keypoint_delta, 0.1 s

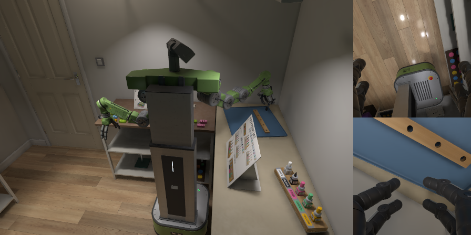R 717 908 1591, 27 96 1, -44 12 89, 31, tips 18 -24 146, 18 23 146, -18 23 146, -18 -23 146. L -559 965 1348, 0 100 0, 49 0 87, 126, tips 18 74 147, 18 -74 147, -18 -74 147, -18 74 147. Base. Camera 1061, -3 54 84, 100 5 0

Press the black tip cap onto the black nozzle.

R500500499502499497498500505t500500500i500501500m500500500r500500500 L500500499500500501500500501 B534501509
